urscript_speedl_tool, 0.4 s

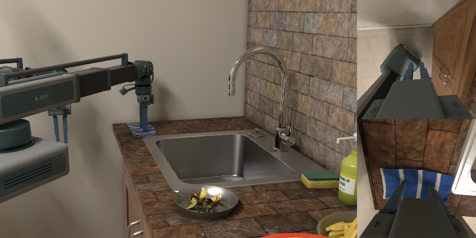R -141 473 1734, 0 100 0, 24 0 -97, 56. L -427 473 1551, 1 100 0, 96 -1 28, 16. Camera 486, 0 25 97, 100 0 0

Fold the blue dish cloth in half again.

speedl(in_tool([0.000, 0.000, -0.005, 0.00, 0.00, 0.00]), a=5) # right
rq_move(102) # right
speedl(in_tool([0.000, 0.001, -0.005, 0.00, 0.00, 0.00]), a=5) # left
rq_move(204) # left
